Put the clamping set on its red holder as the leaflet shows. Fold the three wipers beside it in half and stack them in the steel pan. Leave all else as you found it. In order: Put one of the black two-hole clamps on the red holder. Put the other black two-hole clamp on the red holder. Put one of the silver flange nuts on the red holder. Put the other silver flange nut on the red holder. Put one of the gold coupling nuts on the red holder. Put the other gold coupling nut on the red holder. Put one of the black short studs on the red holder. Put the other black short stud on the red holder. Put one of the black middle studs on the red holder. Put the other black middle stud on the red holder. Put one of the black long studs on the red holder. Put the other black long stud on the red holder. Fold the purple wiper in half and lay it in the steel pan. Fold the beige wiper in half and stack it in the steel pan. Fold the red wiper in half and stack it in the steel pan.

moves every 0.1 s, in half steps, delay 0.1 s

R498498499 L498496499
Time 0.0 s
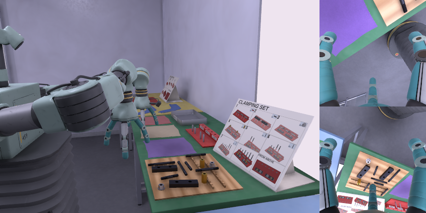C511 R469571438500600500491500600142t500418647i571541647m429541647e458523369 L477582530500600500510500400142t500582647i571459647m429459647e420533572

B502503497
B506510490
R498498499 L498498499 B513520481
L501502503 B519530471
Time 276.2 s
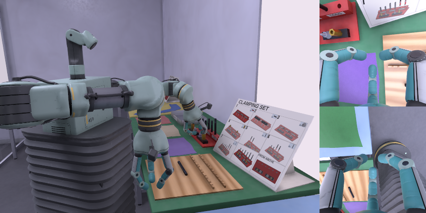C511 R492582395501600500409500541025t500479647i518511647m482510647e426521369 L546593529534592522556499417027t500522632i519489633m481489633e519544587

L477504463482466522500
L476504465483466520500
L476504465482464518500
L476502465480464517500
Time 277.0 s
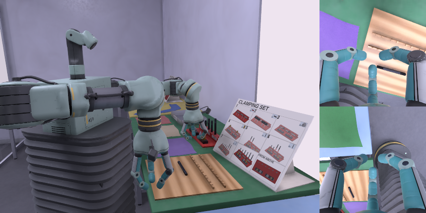C511 R492582395501600500409500541025t500479647i518511647m482510647e426521369 L538595516506599509585499448027t500522632i519489633m481489633e521542580

L469504461487458507500
L467506460488458505500
L466506457491458504500
L465506455494458503500
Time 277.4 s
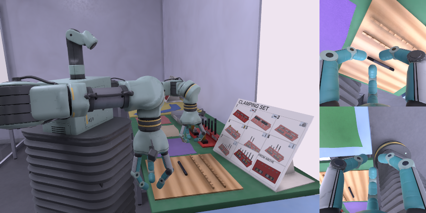C511 R492582395501600500409500541025t500479647i518511647m482510647e426521369 L532597509501600502595500470027t500522632i519489633m481489633e522542577

L462506453496456503500
L457508448498456499500
L455510445498456499500
L450520440500458500500
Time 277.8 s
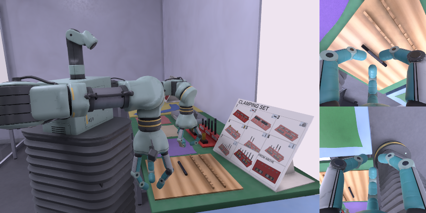C511 R492582395501600500409500541025t500479647i518511647m482510647e426521369 L526598500500600500600500496027t500522632i519489633m481489633e523541571

L451534443500462500500
L463552458500472500500
L480562478
L492558494
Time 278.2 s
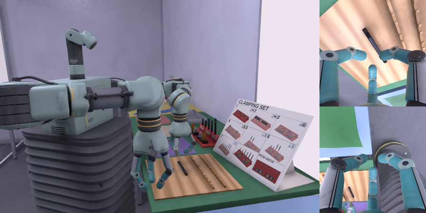C511 R492582395501600500409500541025t500479647i518511647m482510647e426521369 L519605490500600501599500517027t500522632i519489633m481489633e524542561

L496544503e496550498
L498524504e497534501
Le498518499
hold
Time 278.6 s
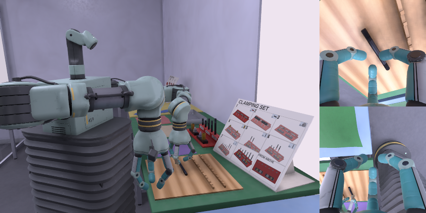C511 R492582395501600500409500541025t500479647i518511647m482510647e426521369 L518612490500600500598500518027t500522632i519489633m481489633e524549560

L499498502
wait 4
L500498504
hold
hold
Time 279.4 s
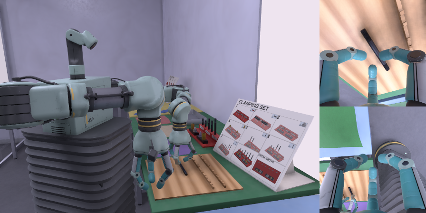C511 R492582395501600500409500541025t500479647i518511647m482510647e426521369 L519613490500600500598500518027t500522632i519489633m481489633e524549560

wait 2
L498500504
L498502504
L498506504
L498508504
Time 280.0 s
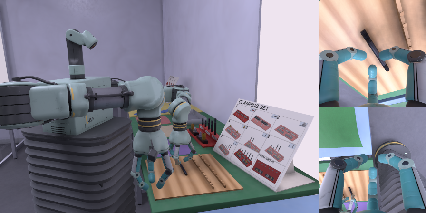C511 R492582395501600500409500541025t500479647i518511647m482510647e426521369 L519613490500600500598500518027t500522632i519489633m481489633e524550561

L500510504
L500510504
L501510503
L499510502
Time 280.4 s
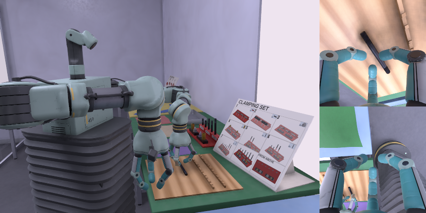C511 R492582395501600500409500541025t500479647i518511647m482510647e426521369 L519615491500600500598500518027t500522632i519489633m481489633e524551561

L499510502
L498510504
L498512504
L498512504
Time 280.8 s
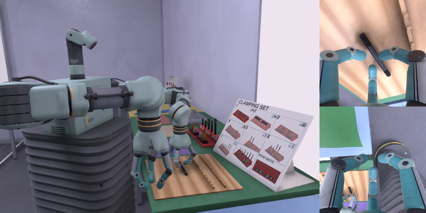C511 R492582395501600500409500541025t500479647i518511647m482510647e426521369 L519617491500600500598500518027t500522632i519489633m481489633e524553561

L499512502
L499510502
L499510502
L499508502
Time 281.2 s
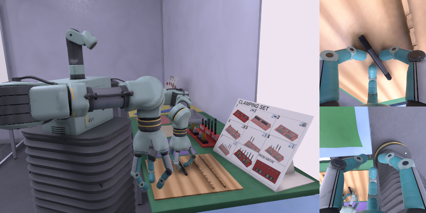C511 R492582395501600500409500541025t500479647i518511647m482510647e426521369 L519620491500600500598500518027t500522632i519489633m481489633e523555561

L499506502
hold
L499498502m500501500
Lt500499500
hold
